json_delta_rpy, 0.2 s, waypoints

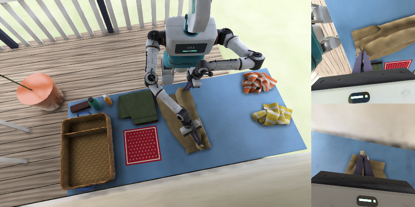R 731 50 94, 59 47 -66, 42 -87 -25, 5. L 363 -20 197, 4 -21 -98, 99 16 0, 5. Base. Camera 914 -218 1296, -37 -2 -93, 1 100 -3

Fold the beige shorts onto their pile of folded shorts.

{"right": {"position": {"x": -1.6, "y": 9.2, "z": 10.8}, "rotation": {"roll": -1.0, "pitch": 0.1, "yaw": -0.5}, "grip": 0.00}, "left": {"position": {"x": -4.6, "y": 20.7, "z": 21.2}, "rotation": {"roll": 0.6, "pitch": 0.3, "yaw": 0.0}, "grip": 0.00}}
